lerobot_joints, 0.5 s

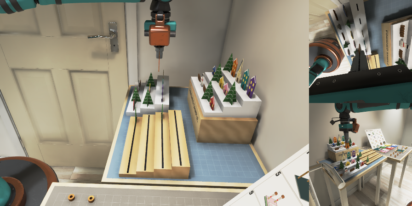R joints -41 14 77 -1 90 115, 616 485 222, 1 -1 -100, 96 27 0, 1. Camera 837 -243 475, -26 81 -53, 95 32 2
{"j1.pos": -41.3, "j2.pos": 13.7, "j3.pos": 76.5, "j4.pos": -0.6, "j5.pos": 89.5, "j6.pos": 115.4, "grip.pos": 1}

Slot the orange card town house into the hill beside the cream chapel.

{"j1.pos": -46.2, "j2.pos": 19.4, "j3.pos": 74.0, "j4.pos": -0.1, "j5.pos": 86.1, "j6.pos": 120.8, "grip.pos": 0}
